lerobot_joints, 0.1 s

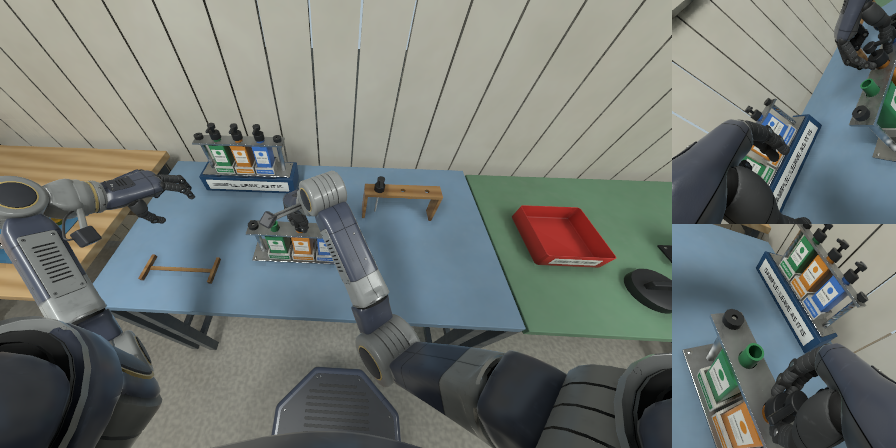R joints -46 38 12 84 -6 -84 -3, 492 126 146, 0 1 -100, 81 58 0, 23, tips 10 27 124, 24 63 125, 7 67 125, -10 42 56, -22 42 51. L joints 69 41 -25 92 71 -95 -57, 471 413 225, 34 -8 -94, -73 61 -31, 70, tips 15 -4 124, 24 -89 126, 6 -89 125, -10 -40 66, -21 -39 60. Torso joints 609. Base. Camera 107 7 662, 60 3 -80, 5 -100 0
{"right_j1.pos": -45.8, "right_j2.pos": 38.3, "right_j3.pos": 11.8, "right_j4.pos": 83.8, "right_j5.pos": -6.1, "right_j6.pos": -83.9, "right_j7.pos": -2.7, "right_grip.pos": 24, "right_thumb_x.pos": 10.0, "right_thumb_y.pos": 27.0, "right_thumb_z.pos": 123.6, "right_index_x.pos": 24.1, "right_index_y.pos": 62.6, "right_index_z.pos": 125.4, "right_middle_x.pos": 6.7, "right_middle_y.pos": 67.3, "right_middle_z.pos": 125.4, "right_ring_x.pos": -10.2, "right_ring_y.pos": 42.2, "right_ring_z.pos": 56.1, "right_little_x.pos": -21.6, "right_little_y.pos": 41.6, "right_little_z.pos": 51.3, "left_j1.pos": 68.5, "left_j2.pos": 40.7, "left_j3.pos": -25.5, "left_j4.pos": 91.9, "left_j5.pos": 70.5, "left_j6.pos": -95.1, "left_j7.pos": -57.5, "left_grip.pos": 73, "left_thumb_x.pos": 15.2, "left_thumb_y.pos": -4.1, "left_thumb_z.pos": 124.3, "left_index_x.pos": 23.7, "left_index_y.pos": -89.1, "left_index_z.pos": 125.6, "left_middle_x.pos": 6.5, "left_middle_y.pos": -89.4, "left_middle_z.pos": 125.1, "left_ring_x.pos": -9.7, "left_ring_y.pos": -40.4, "left_ring_z.pos": 65.7, "left_little_x.pos": -21.3, "left_little_y.pos": -39.2, "left_little_z.pos": 59.6, "t1.pos": 608.7, "forward.pos": 0.0, "left.pos": 0.0, "turn_left.pos": 0.0}

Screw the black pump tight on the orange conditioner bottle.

{"right_j1.pos": -48.1, "right_j2.pos": 38.4, "right_j3.pos": 12.0, "right_j4.pos": 83.9, "right_j5.pos": -12.7, "right_j6.pos": -84.5, "right_j7.pos": 5.7, "right_grip.pos": 8, "right_thumb_x.pos": 22.0, "right_thumb_y.pos": 57.8, "right_thumb_z.pos": 111.5, "right_index_x.pos": 21.1, "right_index_y.pos": 48.1, "right_index_z.pos": 120.5, "right_middle_x.pos": 5.4, "right_middle_y.pos": 50.3, "right_middle_z.pos": 118.3, "right_ring_x.pos": -10.4, "right_ring_y.pos": 42.1, "right_ring_z.pos": 56.3, "right_little_x.pos": -21.1, "right_little_y.pos": 41.4, "right_little_z.pos": 51.5, "left_j1.pos": 68.5, "left_j2.pos": 40.7, "left_j3.pos": -25.5, "left_j4.pos": 92.1, "left_j5.pos": 70.5, "left_j6.pos": -95.1, "left_j7.pos": -57.4, "left_grip.pos": 73, "left_thumb_x.pos": 15.3, "left_thumb_y.pos": -4.3, "left_thumb_z.pos": 124.4, "left_index_x.pos": 23.7, "left_index_y.pos": -89.1, "left_index_z.pos": 125.6, "left_middle_x.pos": 6.3, "left_middle_y.pos": -89.5, "left_middle_z.pos": 124.8, "left_ring_x.pos": -9.7, "left_ring_y.pos": -40.4, "left_ring_z.pos": 65.9, "left_little_x.pos": -20.7, "left_little_y.pos": -39.2, "left_little_z.pos": 58.9, "t1.pos": 608.7, "forward.pos": 0.0, "left.pos": -0.1, "turn_left.pos": 0.0}
